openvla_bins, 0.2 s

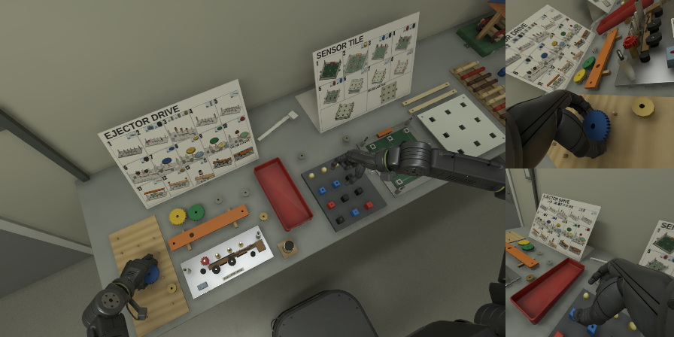R 257 18 845, -41 62 67, -59 -74 33, 31, tips 13 10 105, 12 70 105, 5 37 62, -8 34 55, -18 33 50. L -308 313 863, 0 41 91, -23 89 -40, 46, tips 12 -9 104, 20 -67 105, 5 -67 105, -9 -35 47, -18 -35 43. Base. Camera 940, 0 -41 -91

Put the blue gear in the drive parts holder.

128 128 128 128 128 128 101 128 128 128 128 128 128 128 128 128 128 128 128 128 128 128 129 128 128 128 129 128 72 128 128 128 128 128 128 128 128 128 128 128 128 128 128 128 128 128 128
